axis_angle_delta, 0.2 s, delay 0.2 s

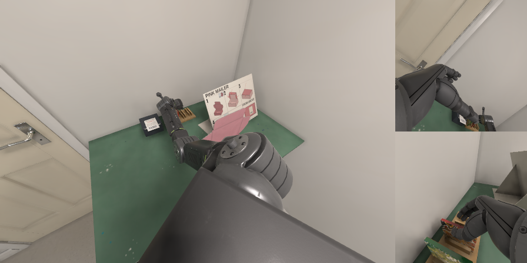R 600 -599 121, 57 -28 -77, -39 -92 5, 26, tips 13 20 104, 17 58 105, 3 58 105, -10 58 102, -24 60 92. L 586 61 416, -15 -99 -3, -99 16 -5, 81, tips 13 10 103, 18 -89 104, 3 -89 105, -11 -90 102, -24 -88 86. Base. Head -58 47. Camera 96 -68 650, 35 -58 -74, -85 -52 0

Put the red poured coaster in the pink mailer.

right position: 0.6 -0.4 -2.6; rotation: 0.60 -0.74 0.30 0.1; gripper: 1.3; thumb: 0.0 0.5 0.0; index: 0.0 -0.8 0.0; middle: 0.0 -0.8 0.0; ring: 0.0 -0.8 0.0; little: 0.0 -0.8 0.0
left position: 0.0 0.0 0.0
base: 0.0 0.0 0.0
